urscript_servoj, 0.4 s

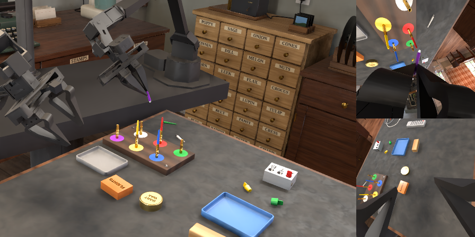R joints 20 9 98 29 40 147, 514 -234 201, 42 49 -77, 62 -77 -15, 66. L joints 72 32 73 -47 87 67, 351 71 165, 65 37 -66, 2 87 50, 3. Camera 1185 -601 597, -65 63 -42, 65 75 10
servoj([0.3552, 0.1619, 1.7106, 0.5062, 0.7027, 2.5705]) # right
rq_move(0) # right
servoj([1.2495, 0.5651, 1.2812, -0.8269, 1.5270, 1.1739]) # left
rq_move(242) # left

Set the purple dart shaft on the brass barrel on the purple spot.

servoj([1.4211, 0.6518, 1.2887, -0.9292, 1.4988, 1.8999]) # left
rq_move(255) # left
